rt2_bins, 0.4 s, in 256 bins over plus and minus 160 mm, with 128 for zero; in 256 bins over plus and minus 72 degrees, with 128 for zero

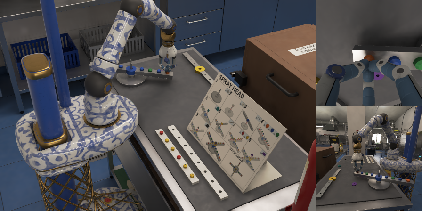R 498 253 84, 1 5 -100, -49 87 4, 0, tips 0 -8 146, 5 3 145, -8 3 147. Base. Camera -294 -1322 1206, 34 72 -61, 90 -43 0

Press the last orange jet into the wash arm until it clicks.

0 127 128 147 128 128 128 255 128 128 128 127 127 128 128 128 128 128 128 128
